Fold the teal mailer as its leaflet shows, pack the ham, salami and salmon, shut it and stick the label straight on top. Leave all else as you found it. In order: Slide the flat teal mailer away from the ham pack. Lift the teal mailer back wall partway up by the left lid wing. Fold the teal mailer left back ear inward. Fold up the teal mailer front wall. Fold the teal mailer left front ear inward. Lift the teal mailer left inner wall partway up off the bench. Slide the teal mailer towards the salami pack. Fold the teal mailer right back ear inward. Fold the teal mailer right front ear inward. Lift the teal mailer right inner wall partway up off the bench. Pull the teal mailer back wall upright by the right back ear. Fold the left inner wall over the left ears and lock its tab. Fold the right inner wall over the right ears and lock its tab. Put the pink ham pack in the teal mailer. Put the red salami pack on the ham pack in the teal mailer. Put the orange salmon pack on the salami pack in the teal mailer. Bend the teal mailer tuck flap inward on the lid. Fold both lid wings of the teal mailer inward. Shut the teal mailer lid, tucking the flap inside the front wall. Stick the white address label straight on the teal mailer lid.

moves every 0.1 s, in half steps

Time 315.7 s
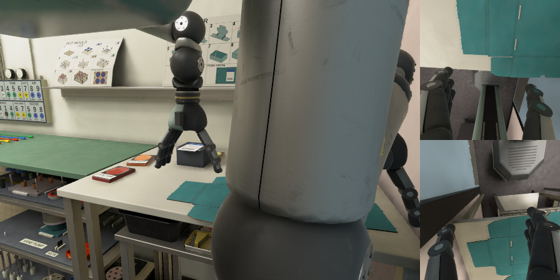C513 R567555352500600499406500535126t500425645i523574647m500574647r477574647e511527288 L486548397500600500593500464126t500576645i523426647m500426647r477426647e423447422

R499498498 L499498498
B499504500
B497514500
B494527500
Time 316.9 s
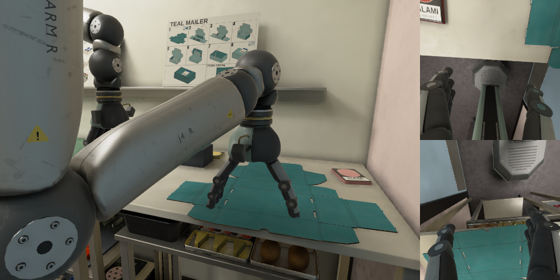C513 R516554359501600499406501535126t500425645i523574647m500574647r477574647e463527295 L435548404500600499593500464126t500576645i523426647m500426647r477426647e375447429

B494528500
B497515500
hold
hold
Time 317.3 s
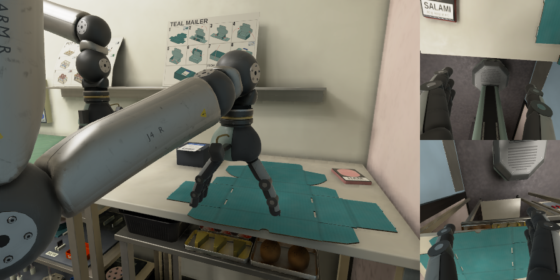C513 R511555360500600499406501535126t500425645i523574647m500574647r477574647e455527296 L430548405500600499593500464126t500576645i523426647m500426647r477426647e368447430

hold
hold
hold
hold
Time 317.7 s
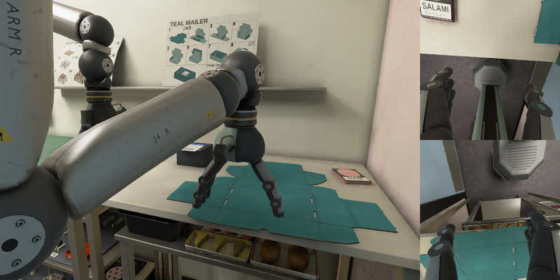C513 R512555360500600499406500535126t500425645i523574647m500574647r477574647e456527296 L430548405500600499593500464126t500576645i523426647m500426647r477426647e368447430

hold
hold
hold
hold
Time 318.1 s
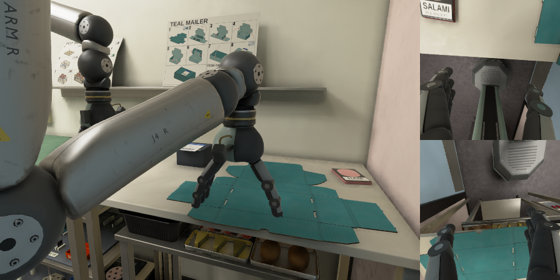C513 R512555360500600499406500535126t500425645i523574647m500574647r477574647e455527296 L430548405500600499593500464126t500576645i523426647m500426647r477426647e368447430

R500498500
R504498511502498496500
R514498531505494490500
R525496557509490483500e532504518
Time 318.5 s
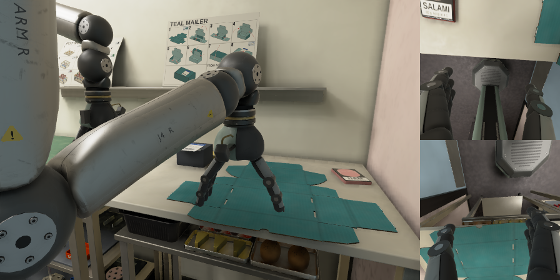C513 R514555365505600502405504532126t500425645i523574647m500574647r477574647e457527296 L430548405500600499593500464126t500576645i523426647m500426647r477426647e368447430

R535494582512488477500e545502529
R538490606517482474500e557500533
R538484626522478470500e568498539
R532478646525474468500e578494544
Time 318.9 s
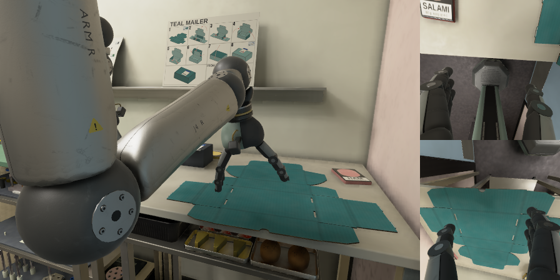C513 R523552390524596516404521520126t500425645i523574647m500574647r477574647e470528303 L430548405500600499593500464126t500576645i523426647m500426647r477426647e368447430

R521476655529468471500e587486548
R509476658531462474500e593478549
R494480653531458481500e598468551
R485492635526456489500e601458551
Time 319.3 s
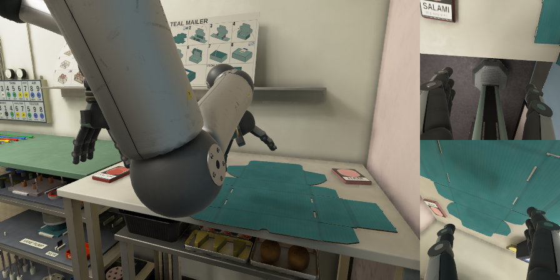C513 R525548424531585543406535499126t500425645i523574647m500574647r477574647e490523314 L430548405500600500593500464126t500576645i523426647m500426647r477426647e368447430

R482508606518458499500e603448548
R487524571507460508500e606438544
R503530536500470516500e600430538
R529522517500486523500e595424529
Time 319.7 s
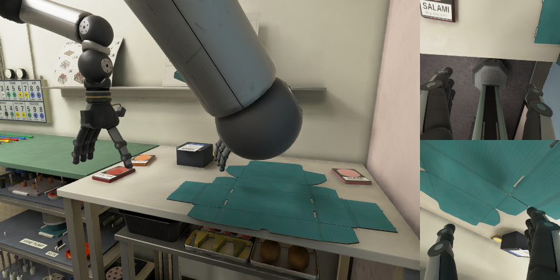C513 R524554438514584552407529478126t500425645i523574647m500574647r477574647e512510323 L430548405500600499593500464126t500576645i523426647m500426647r477426647e368447430

R553510510501500529500e583420522
R574502502501510529500e576418517
R589496489500518528500e569420510
R599488475499522529500e560424503
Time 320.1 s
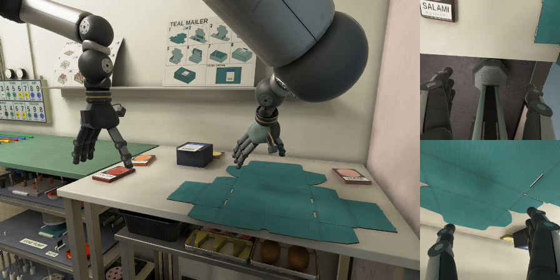C513 R541555438501585552401509488126t500425645i523574647m500574647r477574647e529493326 L430548405500600499593500464126t500576645i523426647m500426647r477426647e368447430

R605480465498524527500e551426500
R601474458498524524500e544430495
R596470454500526523500e536438490
R589468454501526521500e529448490
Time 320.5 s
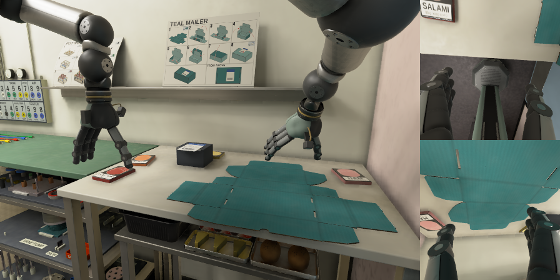C513 R561551430496585552400492505126t500425645i523574647m500574647r477574647e540478323 L430548405500600499593500464126t500576645i523426647m500426647r477426647e368447430

R576470456501522518500e521456492
R563472462501518513500e515466493
R547476469502516511500e511474496
R531482477500512507500
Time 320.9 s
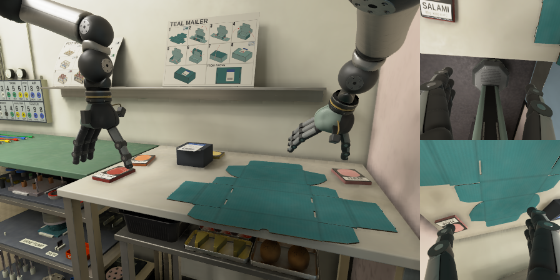C513 R577545421494584554404480521126t500425645i523574647m500574647r477574647e544470319 L430548405500600499593500464126t500576645i523426647m500426647r477426647e367447430

R513490487
R503494493500502500500
hold
hold
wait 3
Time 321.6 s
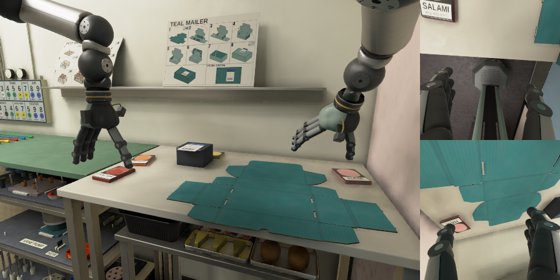C513 R578544420494584554405479522126t500425645i523574647m500574647r477574647e544469319 L430548405500600499593500464126t500576645i523426647m500426647r477426647e367447430

R493496500
R492494498
hold
hold
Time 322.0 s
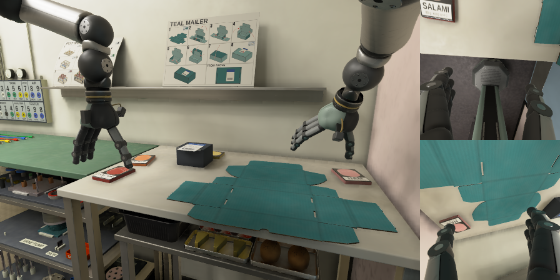C513 R578544420494584554405479522126t500425645i523574647m500574647r477574647e544469318 L430548405500600499593500464126t500576645i523426647m500426647r477426647e367447430

hold
R495500499 L497502499
R495510499e498512508 L497512499e502514499
R497528499e499528510 L496528498e502530499
R497542499e499542510 L496544498e502544499
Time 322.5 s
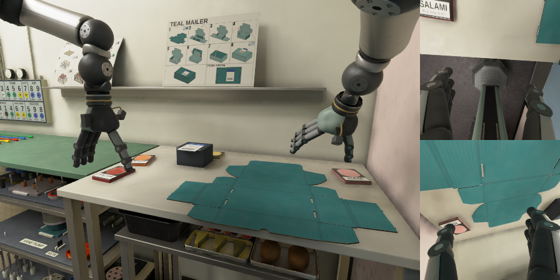C513 R578547420494584554405479522126t500425645i523574647m500574647r477574647e544472319 L430552405500600499593500464126t500576645i523426647m500426647r477426647e367450430

R497548499e496548509 L497550499e502550499
R496544498e496544509 L498544501e502546499
R498534497e498538508 L497536499e502538499
R498530497e500536507 L496532498e503536501
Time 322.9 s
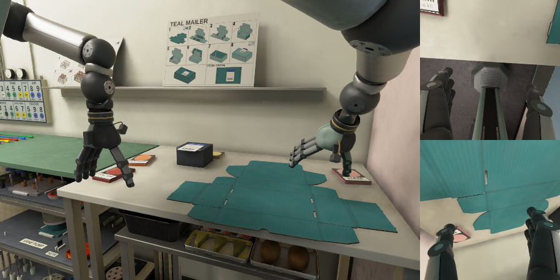C513 R578557420494584554405479522126t500425645i523574647m500574647r477574647e544481319 L430562405500600499593500464126t500576645i523426647m500426647r477426647e367460430

R496528498e501536506 L496530498e503536501
R496518498e501530506 L497520499e500526500
hold
L499498498
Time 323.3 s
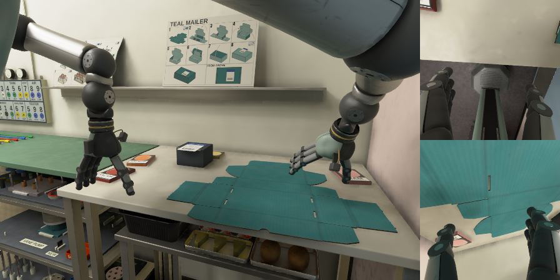C513 R578562420494584554405479522126t500425645i523574647m500574647r477574647e545487318 L430566405500600499593500464126t500576645i523426647m500426647r477426647e367465430

hold
hold
hold
L510498497499470503500e526486496
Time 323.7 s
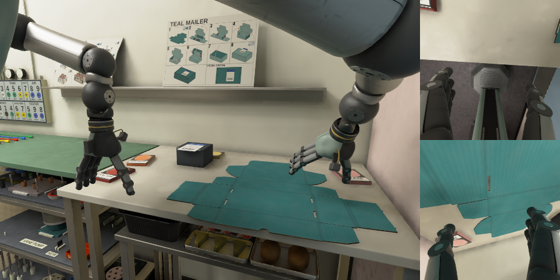C513 R578562420494584554405479522126t500425645i523574647m500574647r477574647e544487318 L430566405500600500593500464126t500576645i523426647m500426647r477426647e367465430

L522496494496442505500e538490493
L533494492497430507500e548486490
L536494490497430507500e549492489
L543494493497430507500e552486485
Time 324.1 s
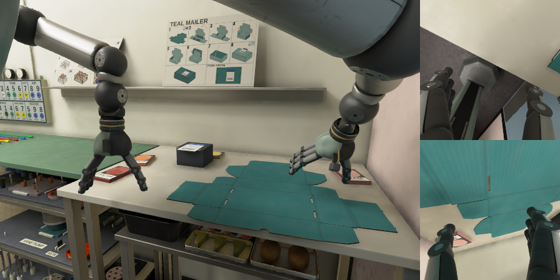C513 R578562420494584554405479522126t500425645i523574647m500574647r477574647e545487318 L437565403496600496599504511126t500576645i523426647m500426647r477426647e377462428

L548494495496430505500e552490485
L554494496496432505500e548502483
L556496497497432507500e555502479
L564494501497430507500e555502474
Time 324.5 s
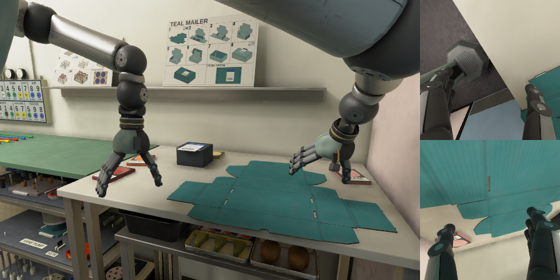C513 R578562420494584554405479522126t500425645i523574647m500574647r477574647e544487318 L449565403494599491580510559126t500576645i523426647m500426647r477426647e388460424

L569494505497430507500e558508472
L572494511496430505500e560504471
L575494516496430505500e561508466
L575494520497432502500
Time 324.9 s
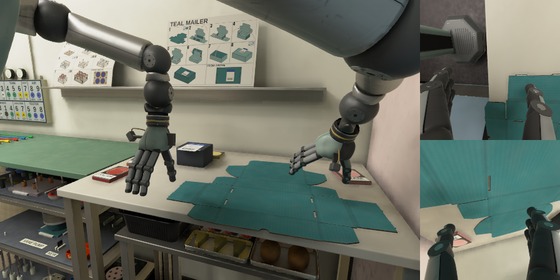C513 R578562420494584554405479522126t500425645i523574647m500574647r477574647e544487318 L465564405496599485538516591126t500576645i523426647m500426647r477426647e400461418

L575496525496432498500
L569496533495436484500
R496498500501500502500 L564498536497438472500
L559496539500440465500
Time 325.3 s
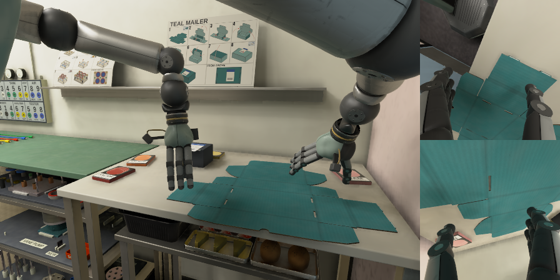C513 R578562420494584554405479522126t500425645i523574647m500574647r477574647e544487318 L482563411513598483492519598126t500576645i523426647m500426647r477426647e402468416

L561492543499440463500
L560490546499440463500
L561490547499440463500
L558488549499440463500
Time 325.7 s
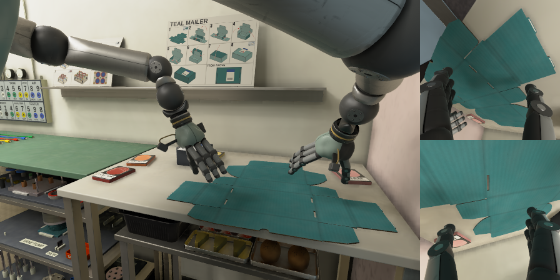C513 R578562420493584554405478522126t500425645i523574647m500574647r477574647e544487319 L497562422544590495454527585126t500576645i523426647m500426647r477426647e393477420

L554488551499440463500
L544488550501446467500
L536486544501454471500
L526488531501466478500
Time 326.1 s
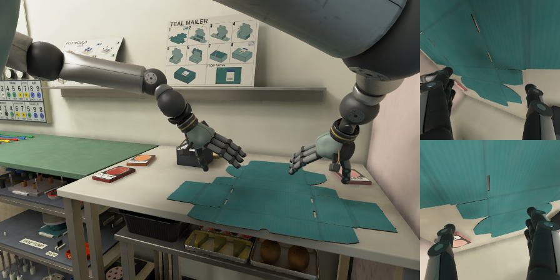C513 R578562420493584554405478522126t500425645i523574647m500574647r477574647e544487319 L508559433561577516432542560126t500576645i523426647m500426647r477426647e389486419

L513494518502480487500
L504494507500492493500
L498496501501498497500
hold
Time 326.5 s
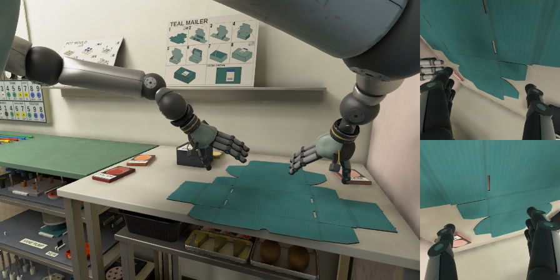C513 R578562420493584554405478522126t500425645i523574647m500574647r477574647e544487319 L510558436564574521429546554126t500576645i523426647m500426647r477426647e388488418

L498498497
hold
hold
L496496498
L495496496
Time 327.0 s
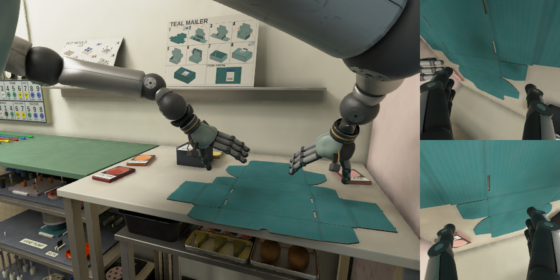C513 R578562420493584554405478522126t500425645i523574647m500574647r477574647e544487319 L511558436564574522429546554126t500576645i523426647m500426647r477426647e389488418

hold
hold
hold
R498514497 L497512499
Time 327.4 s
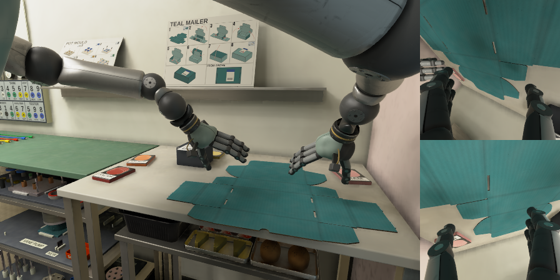C513 R578562420493584554405478522126t500425645i523574647m500574647r477574647e544487319 L510558436564574522429546554126t500576645i523426647m500426647r477426647e388488418

R499530498 L496528498
R498538501 L496536498
R498534501 L496534498
R497526499 L496528498
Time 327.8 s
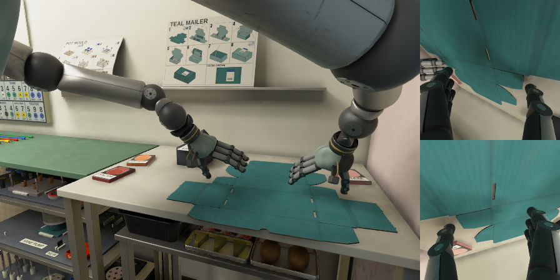C513 R578570421493584554405478522126t500425645i523574647m500574647r477574647e543490321 L510566436564574521429546554126t500576645i523426647m500426647r477426647e389492417

R496518498 L496518498
R496516498 L496514498
R496514498 L496514498
R496516498 L497516499
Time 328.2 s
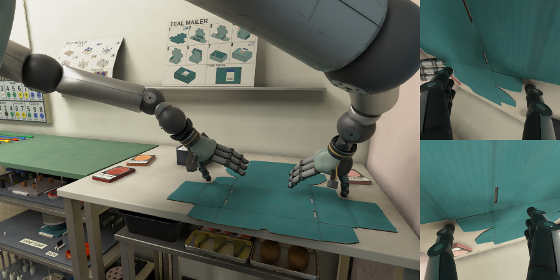C513 R578572421495584554405480522126t500424645i523574647m500574647r477574647e542491322 L510568435564573523429545555126t500575645i523426647m500426647r477426647e390493415

R498514497
hold
hold
R490508487 L498510489
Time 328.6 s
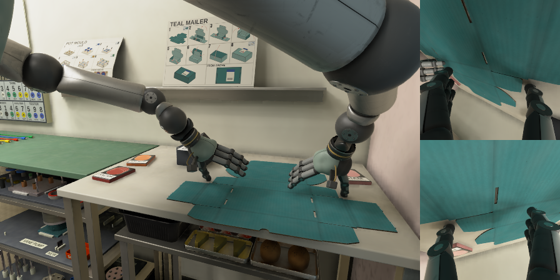C513 R578573421496584554404481522126t500424645i523574647m500574647r477574647e542491322 L510568435563574523429544555126t500575645i523426647m500426647r477426647e391493415

R482504478 L497506476t500501499
R479504461t500502501 L492504460
R477504446 L483504452
R473504444 L478504455
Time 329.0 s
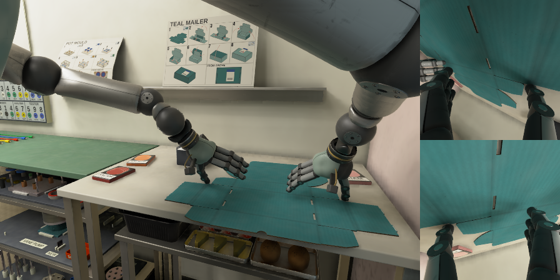C513 R575573415495584554404481522126t500423644i523574647m500574647r477574647e544491312 L509568429563574523429544555126t500576644i523426647m500426647r477426647e388495416

R470504450t500504502 L476504461t500501500e478508506
R466504460 L470504466
R461504463 L464506471
R449504465t500504502 L452506475
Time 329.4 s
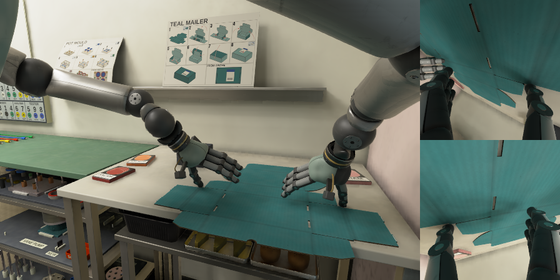C513 R568572405495584554404481522126t500423644i523574647m500574647r477574647e545489301 L503568422564574523429544555126t500575645i523426647m500426647r477426647e383496418

R437504468t500505502 L440506478t500501500
R422504475 L425506484
R407504481t500506502 L412506490
R390504487t500506502 L396506497t500503499e404496518
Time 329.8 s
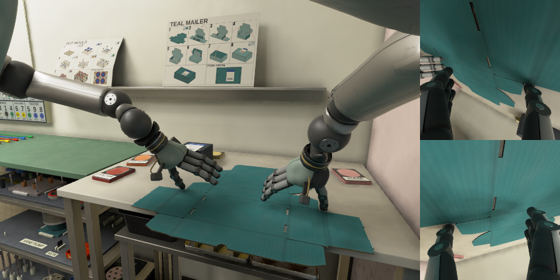C513 R551572401496584554404481522126t500423644i523574647m500574647r477574647e546486292 L487568419564574522429545555126t500574646i523426647m500426647r477426647e369497421

R381504492 L387506502e395490516
R421504496t500506502 L425506503t500505498
R468502498 L471504501
R497492502 L496492500
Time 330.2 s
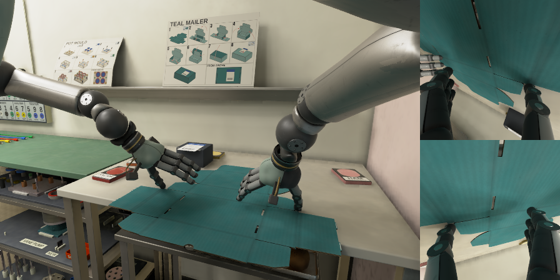C513 R538572400495584554405480522126t500426645i523574647m500574647r477574647e545487291 L474568420564574522429545555126t500575646i523426647m500426647r477426647e354495423

R496482498498500504500 L499480510496498500500t500505497
R475484473479502501500t500500501 L502476543485492502500t500502499
R454492443460504499500t500497499 L502482573474484504500t500499500
R445500432451504497500t500496499 L503486587468480505500
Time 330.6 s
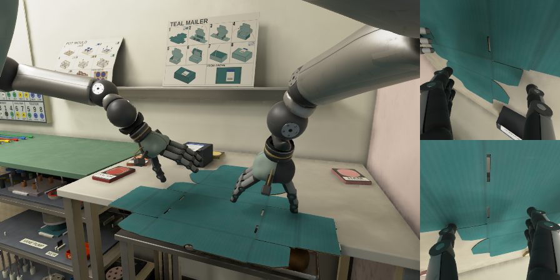C513 R532570393496593537405485528126t500427646i523574647m500574647r477574647e546486294 L475564431561578517424550542126t500577644i523426647m500426647r477426647e355493425

R450504432450504495500 L505488586469480507500e540474509
R460504440456504496500e497514565 L507488573474484507500
R468502451466504497500e498502559 L505490555480488505500
R471500459470504497500e501492556 L502492546483488503500
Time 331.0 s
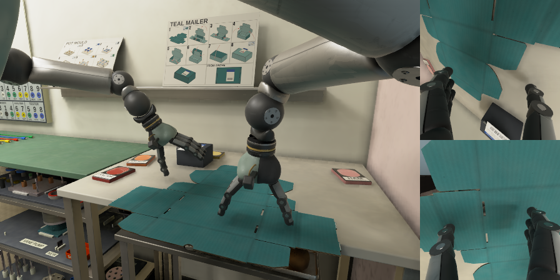C513 R524572380499600509406496534126t500424645i523574647m500574647r477574647e545488305 L477563446555583508418552524126t500576645i523426647m500426647r477426647e363488426

R472500465476502498500e503480552 L499492538486490504500
R487498482487502498500e503480533 L498496520
L499498505
hold
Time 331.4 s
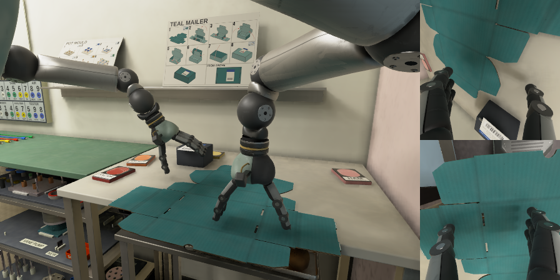C513 R522572377500600501406499535126t500424645i523574647m500574647r477574647e546485311 L477562450554584506417552518126t500576645i523426647m500426647r477426647e366486426

hold
hold
hold
R497500499
L496500500
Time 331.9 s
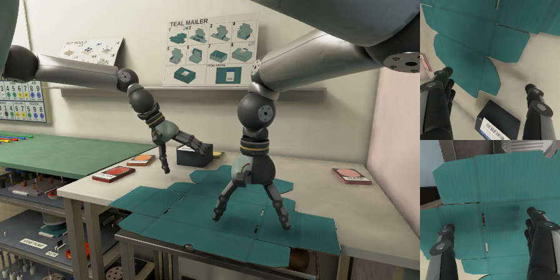C513 R522572377499600501406499535126t500424645i523574647m500574647r477574647e546485311 L477562450554584506417552519126t500576645i523426647m500426647r477426647e366486426

hold
L496498498
hold
hold
Lt500488505i500507503m500507503r500507503
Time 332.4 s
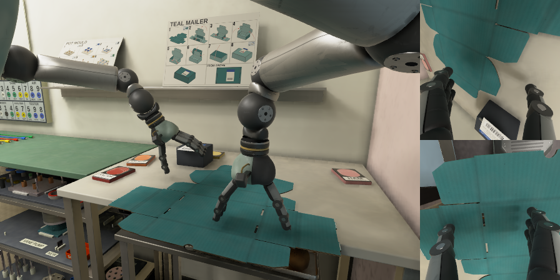C513 R522572377499600501406499535126t500424645i523574647m500574647r477574647e546485311 L477562450554584506417552519126t500576645i523426647m500426647r477426647e366486426

Lt500455511i500522508m500522508r500522508
Lt500423505i500545510m500545510r500545510
Lt500402485i500553506m500553506r500553506
Lt500420475i500539502m500539502r500539502
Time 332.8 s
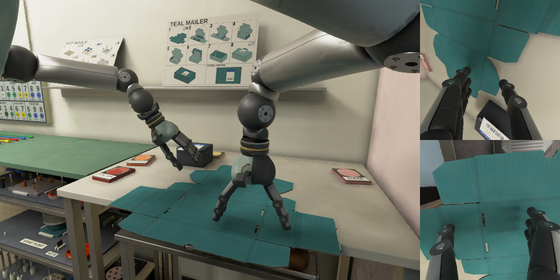C513 R522572377499600501406499535126t500424645i523574647m500574647r477574647e546485311 L477563450554584506417552519054t500527656i523456656m500456656r477456656e366486426

Li500520500m500520500r500520500
Lt500480488m500510499
Lt500491494i500509497m500521497r500509497
Lt500498496i500512488m500531486r500512488
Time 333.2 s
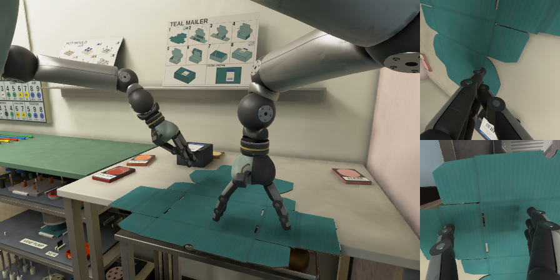C513 R522572377499600501406499535126t500424645i523574647m500574647r477574647e546485311 L477563450554584506417552519000t500480644i523486656m500470658r477486656e366486426

Lt500511499i500511469m500523469r500511469
Lt500518500i500497458m500515457r500497458
Lt500518501i500490466m500515460r500490466
Lt500517504m500514469
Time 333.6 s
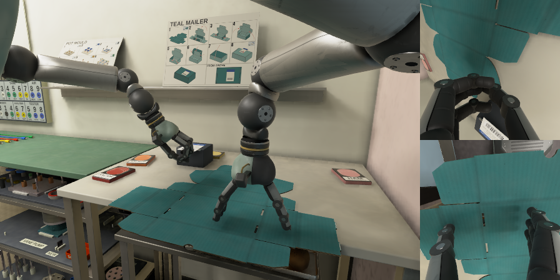C513 R522572377499600501406499535126t500424645i523574647m500574647r477574647e546485311 L477562450554584506417552519000t500494643i523494614m500485623r477494614e366486426

Lt500508501i500496495m500501488r500496495
Lt500503499i500498498m500498495r500498498
Lm500499498
R497504499 L499510498t500501501m500500498
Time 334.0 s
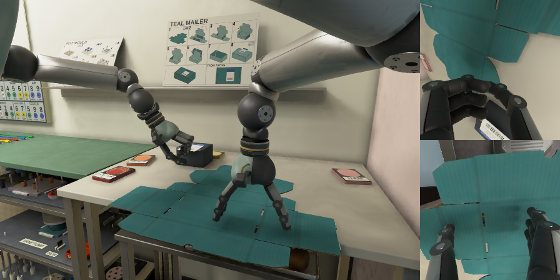C513 R522572377499600501406499535126t500424645i523574647m500574647r477574647e546485311 L477563450554584506417552519000t500501643i523490608m500487610r477490608e366486426

R497512499 L501522497m500501499
R499518498e499498510 L500530496
R499518498e501494509 L501528497500502500500t500499501
R499512498507500496500 L499530498
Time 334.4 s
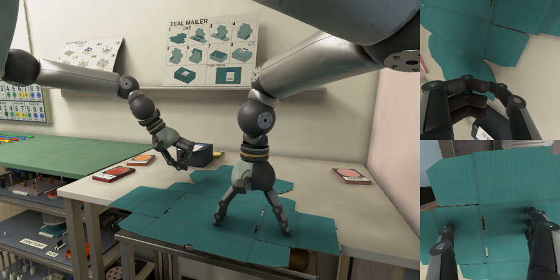C513 R522576377500600501406499535126t500424645i523574647m500574647r477574647e546485311 L478568449554584506417552519000t500501645i523489608m500488609r477489608e368489425

R497508495519500493500t500501500 L496530498m500501500
R496508493525500492500 L497532499t500499500
R496508493525500492500 L500528500
R496510493525500492500t500502500 L499520498500502500500
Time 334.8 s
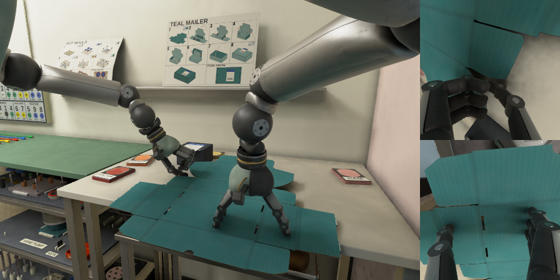C513 R522576377506598516406500535126t500423644i523574646m500574647r477574647e547482302 L477575449554584506417552519000t500500645i523489608m500489609r477489608e369492423

R496510493525500492500
R497508495517500494500 L511498496
Rt500503501 L528498488
L538500486
